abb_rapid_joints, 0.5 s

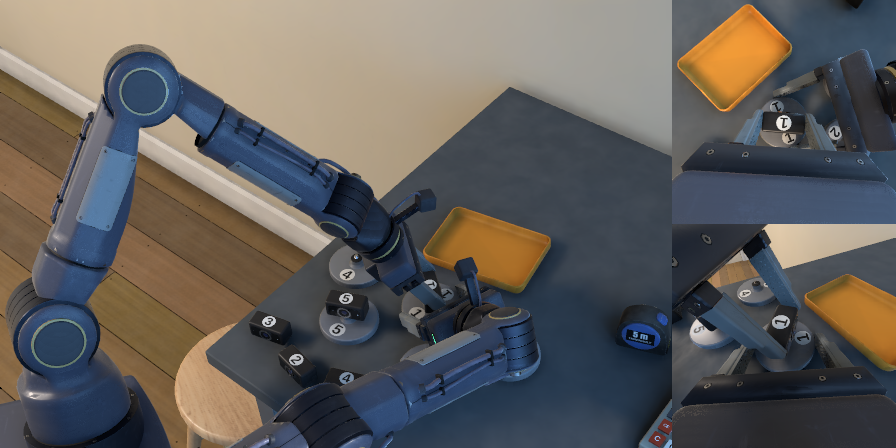R joints -22 95 -4 20 46 73 81, 585 246 888, -26 81 -52, 95 30 0, 89. L joints 13 34 10 101 -59 22 37, 582 256 924, 50 -2 -87, -4 -100 0, 59. Torso joints 525. Camera 357 -824 2162, 7 71 -70, 97 -20 -11
T_ROB_R: MoveAbsJ [-21.9,94.8,-4.0,19.5,46.2,73.4,80.8], vmax, fine, tool0;
T_ROB_R: g_MoveTo 88.5;
T_ROB_L: MoveAbsJ [13.1,34.5,10.2,100.7,-58.8,22.2,37.4], vmax, fine, tool0;
T_ROB_L: g_MoveTo 59.2;
Set_torso [524.8];

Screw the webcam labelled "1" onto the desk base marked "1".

T_ROB_R: MoveAbsJ [-21.9,94.7,-4.1,19.5,46.1,73.6,80.8], vmax, fine, tool0;
T_ROB_R: g_MoveTo 72.6;
T_ROB_L: MoveAbsJ [45.1,46.8,48.8,88.8,-41.7,42.1,-35.1], vmax, fine, tool0;
T_ROB_L: g_MoveTo 47.2;
Set_torso [523.7];
